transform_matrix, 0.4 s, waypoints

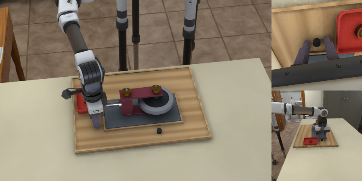R 817 -82 25, 1 0 -100, -89 -46 0, 34. Base. Camera 1763 281 1227, -67 -15 -73, -21 98 -1
matrix: 0.461 -0.888 0.007 0.817 -0.888 -0.461 -0.004 -0.082 0.007 -0.004 -1.000 0.025; gripper: 0.034
base: 0.000 0.000 0.000

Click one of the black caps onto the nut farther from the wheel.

matrix: 0.460 -0.888 0.007 0.817 -0.888 -0.460 -0.004 -0.082 0.007 -0.004 -1.000 0.025; gripper: 0.000
base: -0.001 0.000 0.000
